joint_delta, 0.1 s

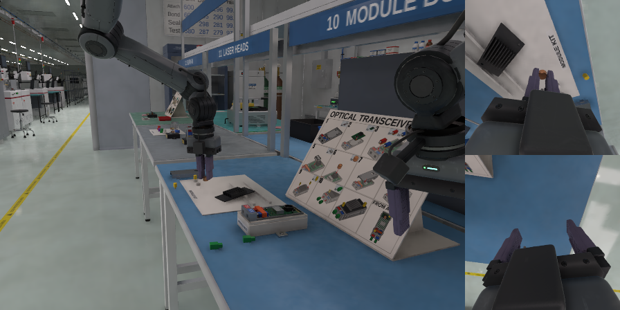R joints -28 35 -6 130 -63 -70 89, 258 -260 146, 26 -3 -97, 3 -100 4, 94. L joints 2 59 -30 89 -59 -31 -58, 339 450 58, 5 1 -100, -55 84 -2, 16. Torso joints 610. Base. Camera -209 -427 341, 58 78 -21, 80 -60 0

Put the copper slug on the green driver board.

R499500502500498500501500 L449507541600521450680484 B500500500
